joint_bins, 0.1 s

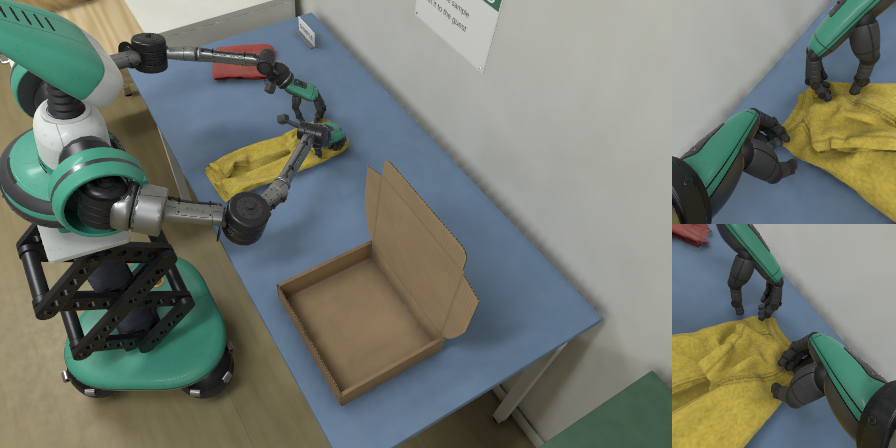R joints 79 30 -76 72 71 -45 11, 669 -58 21, 2 14 -99, 85 52 9, 28, tips 15 25 124, 21 68 125, 4 68 125, -13 69 121, -27 70 109. L joints 82 28 -77 62 80 -43 1, 694 78 21, 2 -15 -99, -85 52 -10, 29, tips 15 -25 125, 21 -68 125, 4 -69 125, -13 -68 122, -27 -71 109. Torso joints 199. Base. Camera 103 -1083 1194, 31 52 -80, 87 -50 1

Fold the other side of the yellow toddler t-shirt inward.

128 128 128 128 127 128 129 80 128 128 128 128 128 128 128 128 128 128 128 128 128 128 128 128 128 128 128 128 128 128 76 128 128 128 128 128 128 128 128 128 128 128 128 128 128 128 128 128 128 128
